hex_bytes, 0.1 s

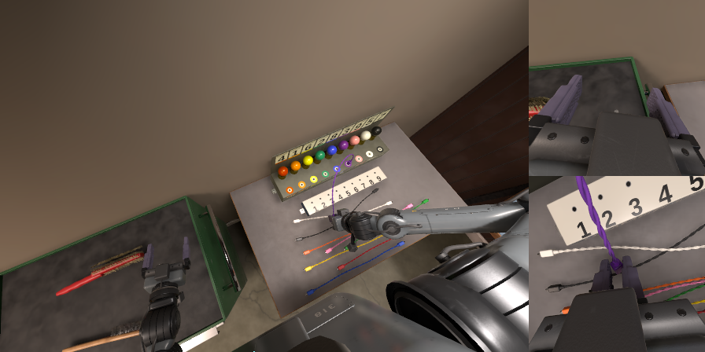R 299 813 127, -7 96 28, 97 1 24, 18. L -304 639 13, -27 40 87, 96 18 22, 94. Base. Head -25 68. Camera 904, 0 93 37, 100 0 0

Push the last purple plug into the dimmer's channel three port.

8588748178248C5783FFF800800800800800800000800800800800800
